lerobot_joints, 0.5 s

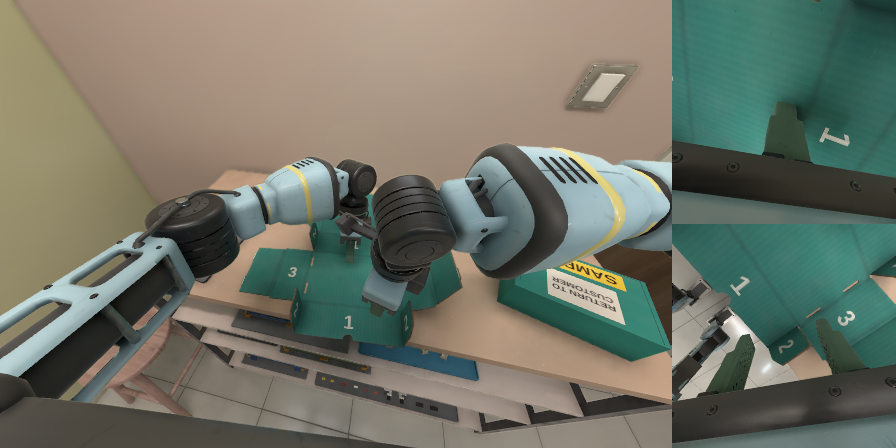R joints 123 23 -94 122 86 -90 31, 396 -57 119, 18 -4 -98, 91 -37 18, 66. L joints 105 1 -87 52 94 -96 -39, 542 9 16, -29 0 -96, 96 -1 -29, 0. Torso joints 419. Base. Head 6 44. Camera 188 9 480, 71 7 -70, 10 -99 0
{"right_j1.pos": 123.1, "right_j2.pos": 23.5, "right_j3.pos": -93.6, "right_j4.pos": 122.3, "right_j5.pos": 85.8, "right_j6.pos": -89.5, "right_j7.pos": 31.0, "right_grip.pos": 60, "left_j1.pos": 105.0, "left_j2.pos": 1.1, "left_j3.pos": -87.4, "left_j4.pos": 52.0, "left_j5.pos": 93.8, "left_j6.pos": -96.1, "left_j7.pos": -39.4, "left_grip.pos": 0, "t1.pos": 419.1, "forward.pos": 0.0, "left.pos": 0.0, "turn_left.pos": 0.0, "pan.pos": 5.8, "tilt.pos": 44.3}

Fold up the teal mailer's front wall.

{"right_j1.pos": 119.2, "right_j2.pos": 17.9, "right_j3.pos": -98.5, "right_j4.pos": 124.3, "right_j5.pos": 76.3, "right_j6.pos": -86.2, "right_j7.pos": 18.6, "right_grip.pos": 83, "left_j1.pos": 104.7, "left_j2.pos": 1.0, "left_j3.pos": -87.5, "left_j4.pos": 51.7, "left_j5.pos": 93.8, "left_j6.pos": -95.9, "left_j7.pos": -39.6, "left_grip.pos": 0, "t1.pos": 418.9, "forward.pos": 0.0, "left.pos": 0.0, "turn_left.pos": 0.0, "pan.pos": 5.8, "tilt.pos": 44.2}
